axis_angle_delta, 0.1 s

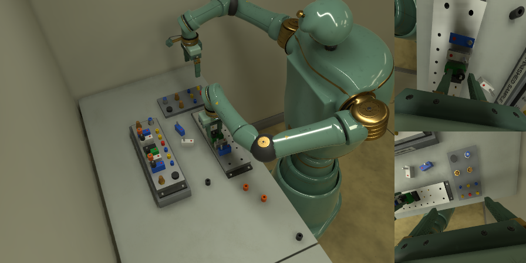R 463 -361 1032, 0 0 -100, 11 -99 0, 110. L 456 -94 887, 0 0 -100, 99 11 0, 36. Camera 722 759 1920, -15 -64 -75, -96 28 -5

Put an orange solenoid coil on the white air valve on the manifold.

right position: 0.0 0.0 0.0
left position: -0.1 0.3 2.1; rotation: 0.06 0.86 0.50 0.1
